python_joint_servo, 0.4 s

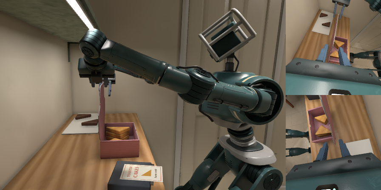R joints 99 26 -77 38 -63 97 -71, 619 -184 1070, 0 58 -81, 100 0 0, 36. L joints 101 22 -70 35 -53 94 -65, 617 123 1156, 1 -80 -60, -100 -1 0, 34. Torso joints 330. Base. Camera 551 817 1224, -13 -98 -16, -99 13 2
right.servo_j([1.731, 0.449, -1.347, 0.665, -1.106, 1.691, -1.232])
right.gripper.move(0.036)
left.servo_j([1.768, 0.383, -1.215, 0.605, -0.924, 1.638, -1.130])
left.gripper.move(0.034)
torso.move(0.330)
base.move(0.000, 0.000, 0.000)

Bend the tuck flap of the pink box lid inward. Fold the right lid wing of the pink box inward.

right.servo_j([1.735, 0.424, -1.352, 0.625, -1.114, 1.703, -1.260])
left.servo_j([1.767, 0.386, -1.215, 0.610, -0.924, 1.636, -1.128])
